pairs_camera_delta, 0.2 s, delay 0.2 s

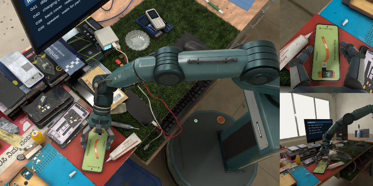R -152 184 933, -18 94 28, -98 -14 -16, 66, tips 0 -41 122, 10 39 123, -10 40 123. Camera 955, 10 -44 -89

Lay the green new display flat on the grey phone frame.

position x=+12 y=-18 z=-33 rotation rx=-0.2 ry=+1.4 rz=+2.6 grip=+4 thumb thumb_x=+0 thumb_y=-2 thumb_z=+0 index index_x=+0 index_y=+2 index_z=+0 middle middle_x=+0 middle_y=+2 middle_z=+0
